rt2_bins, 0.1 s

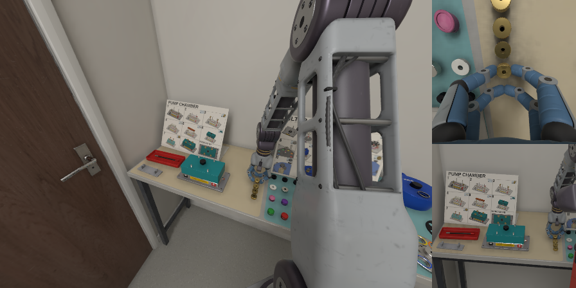R 714 -189 21, 0 0 -100, 64 77 0, 19, tips 18 -17 146, 18 18 146, -18 6 142, -18 -6 142. Base. Head -18 33. Camera 297 162 541, 80 -26 -54, -31 -95 0

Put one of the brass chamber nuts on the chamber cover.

0 128 128 139 128 128 128 247 128 128 128 128 128 128 128 128 128 128 128 128 128 128 128 128 128
